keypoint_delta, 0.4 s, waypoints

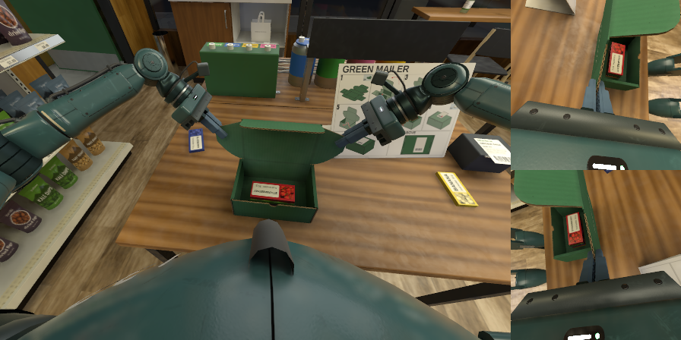R 217 334 374, -67 74 6, 13 3 99, 2. L -88 337 412, 66 74 -12, -15 -2 -99, 3. Base. Head 3 50. Camera 514, 0 77 64, 100 0 0

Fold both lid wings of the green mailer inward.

R496499494503502514504502504 L499500494504500513500500505 B500500500 E499495
